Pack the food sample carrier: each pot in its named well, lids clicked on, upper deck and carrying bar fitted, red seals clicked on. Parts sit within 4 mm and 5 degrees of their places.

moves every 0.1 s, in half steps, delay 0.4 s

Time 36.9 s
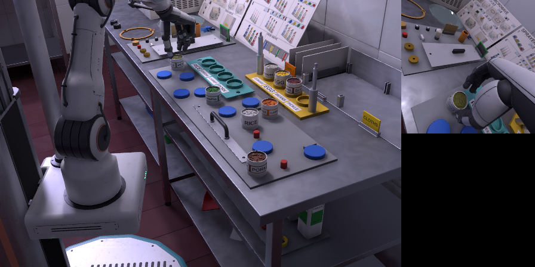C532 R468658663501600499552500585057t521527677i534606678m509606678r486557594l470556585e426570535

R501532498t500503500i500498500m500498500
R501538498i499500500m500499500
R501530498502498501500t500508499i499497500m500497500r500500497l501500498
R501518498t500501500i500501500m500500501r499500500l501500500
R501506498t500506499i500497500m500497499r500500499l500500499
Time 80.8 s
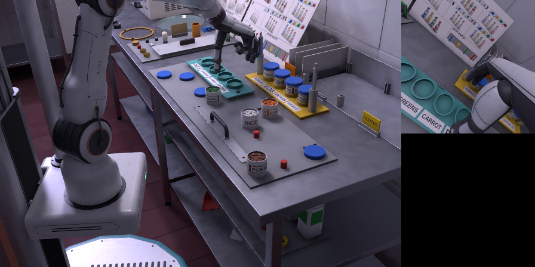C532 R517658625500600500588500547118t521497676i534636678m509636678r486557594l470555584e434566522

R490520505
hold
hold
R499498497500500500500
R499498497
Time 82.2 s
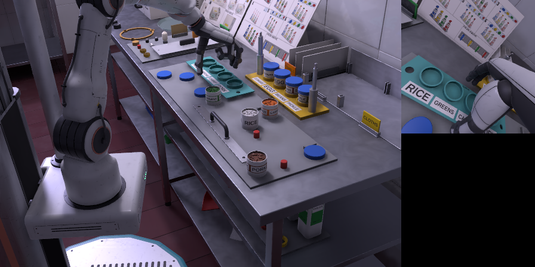C532 R507666634500600500592500540118t521496676i534636678m509636678r486557594l470555584e433568529

R500528500t500503500i500497500m500497500
R499534497t500506501
R499528497t500502500i500498500m500498500
R499518497m500499500
hold
hold
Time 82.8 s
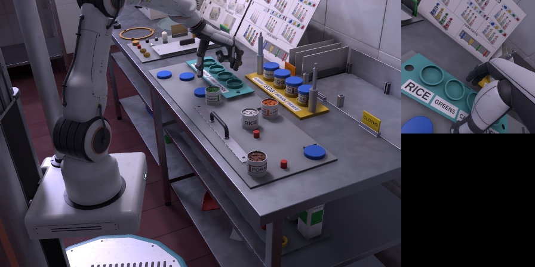C532 R507670635500600500592500540114t521498677i534634678m509635678r486557594l470555584e434569530

Rt500503500i500497500m500497500
Rt500505500i500494500m500495500
Rt500505500m500495500
Rt500501500i500500501m500499500
Rt500509501i500496501m500497500r500500499l500500499
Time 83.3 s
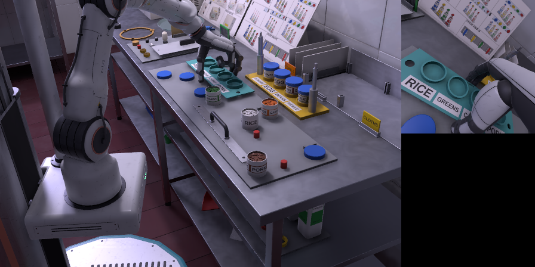C532 R507673634500600500592500540111t521500677i534632678m509633678r486557594l470555584e434569531

Rt501519501i499491501m500493500r500500496l500500496
Rt501526500i499487500m500489499l501500496
R500492500r500500496l501501496
R500486500t501525500m500489499r500500496l501501496
R499478497i499487500r500500496
R499476497r500501496l500501497
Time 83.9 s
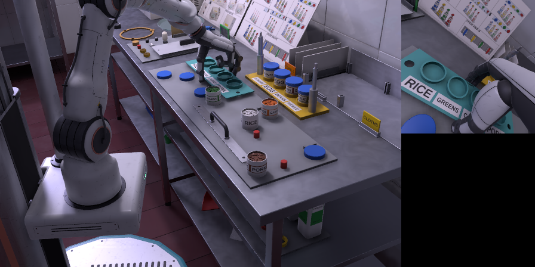C532 R507673634500600500592500540105t521503677i534629678m509629678r486557590l470556581e434569531

R500482500r499501496l500501497
R500490500
Rr499501497l500501497
hold
R499496497r500502498l500501498
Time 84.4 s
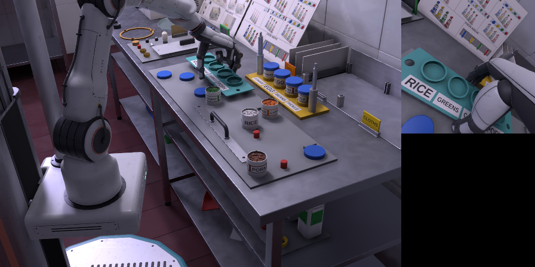C532 R507670635500600500592500540104t521503677i534629678m509629678r486557584l470557576e433569530

R499488497
R499476497
R501456498r500502499l500501500
R503438497
R511424491
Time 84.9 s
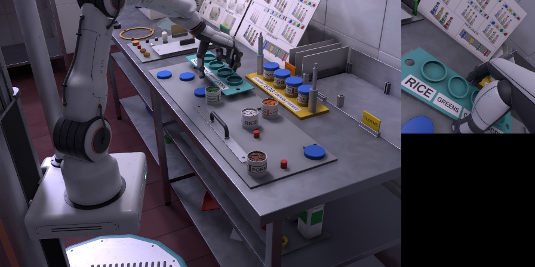C532 R507669634500600500592500540104t521503677i534629678m509629678r486559581l469559573e433569530

R517420487
R528420479
R537426476
R548432469
R553442465498500499500
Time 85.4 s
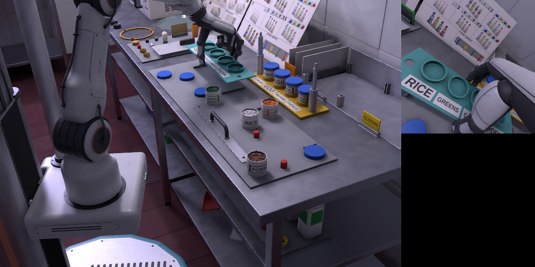C532 R509653633500600500592500540104t521503677i534629678m509629678r486561580l469560572e432566526

R559454460
R563460459
R566466458
R566470458498502499500
R567470456
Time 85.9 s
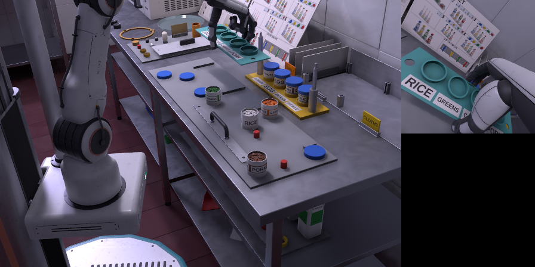C532 R522636625500600499592500540104t521503677i534629678m509629678r486561580l469560572e434566522

R567470456
R567472454
R569474455
R569478455499500497500
R567488456
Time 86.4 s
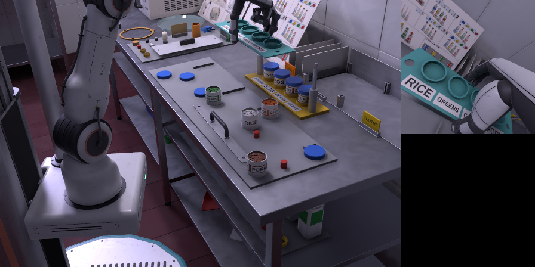C532 R541629614500600498592501539104t521503677i534629678m509629678r486561580l469560572e441567521

R561508461
R551526466
R530532478
R509526490
R499512496
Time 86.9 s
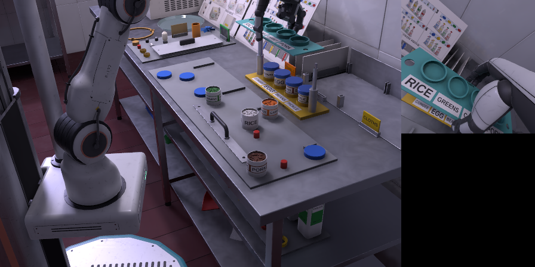C532 R559626602500600497592501539104t521503677i534629678m509629678r486561580l469560572e450571521

hold
R498496499
R498496499
hold
hold
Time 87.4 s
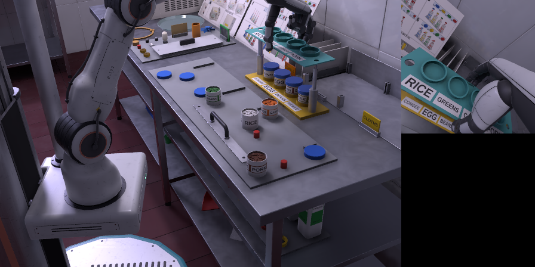C532 R563632599500600498592501539104t521503677i534629678m509629678r486561580l469560572e451571521

R497496497
hold
hold
hold
R498502499
R498510499
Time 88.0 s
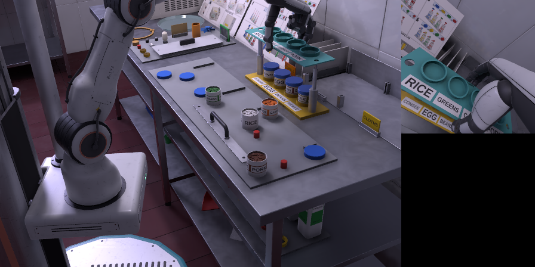C532 R563632599501600498592500539104t521503677i534629678m509629678r486561580l469560572e451571521

R498518499
R499518497500502500500
R497518497
R497514497
R497508497
R499500497
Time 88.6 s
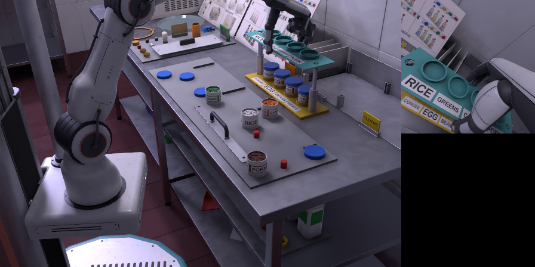C532 R563636600500600497592501539104t521503677i534629678m509629678r486561580l469560572e451571521

hold
hold
R498512499
R498528499
R499538497
R499536497
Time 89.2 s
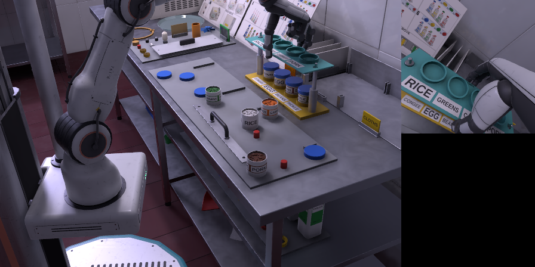C532 R563639599500600497592501538104t521503677i534629678m509629678r486561580l469560572e451571521

R497536497
R497536497
R499534497
R498530499
R498518499
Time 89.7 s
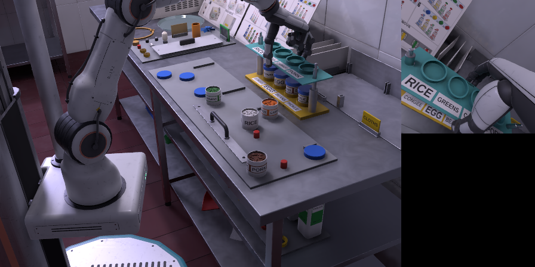C532 R563648599500600497592501538104t521503677i534629678m509629678r486561580l469560572e452572521

hold
hold
hold
hold
R497498497t501512501i500494501m500494500
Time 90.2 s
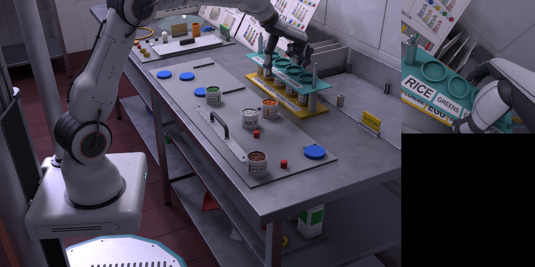C532 R563656599500600498592501538105t521503677i534629678m509629678r486561580l469560572e453572522

Rt500499500i500499500m500499500
Ri500501500m500501500
Rt500499500i500502500m500502500
Rt500499500i500502500m500502500
Rt500499500i500502500m500502500
R499486497t500496500i500505500m500504500r500499502l500499502
R497462495t500497500i500504500r500498506l500500504
R487438481500502500500r500498505l501498505
R474426462500504500500r500498509l502497508
R459438438500508500500t500506500i500494500m500494500r500498509l502497508
R448468420502512501500t500512500i500489500m500488500l501498506
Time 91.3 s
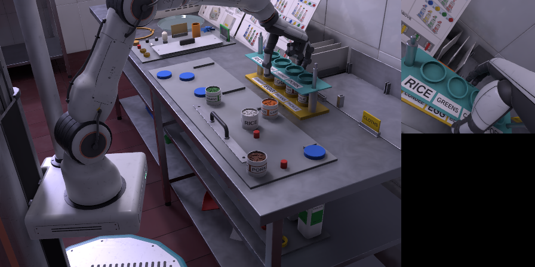C532 R563653599500600498592501538116t521497676i534635678m509635678r486559583l468559574e452572521

R442500412502512501500t500513500i500488500m500488500
R441520410499512502500t500512500i500488500m500488500
R441528410499512502500t500511500i500488500m500488500
R440532411499512502500t500510500i500488500m500488500
R442532412497512501500t500510500i500489500m500489500
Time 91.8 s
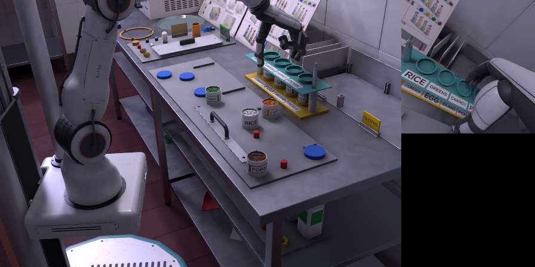C532 R552641583501600499595499531095t521508676i534625678m509624678r486557594l470555584e437563509

R443534410497512503500t500508500i500495500m500495500
R445534415499512504500t500502500i500497500m500497500
R447534418499512502500t500502500
R455534431497510501500i499497500m500498500
R469530452497506501500t501509499i499494499m500495499r500501497l500501497
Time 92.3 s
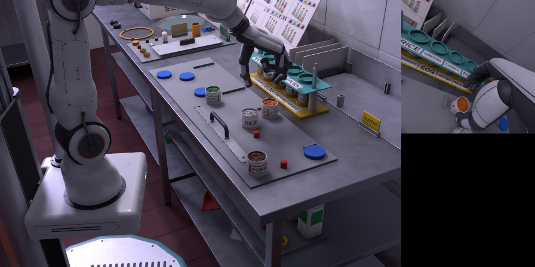C532 R537650559501600500598499520062t521524677i534608678m509607678r486557594l470555585e419558496

R485520474t500502500i500499500m500499500r499500500l500501500
R495508490t500499500i500502500m500502500r500500501l500500501
R497502497499502502500
hold
hold
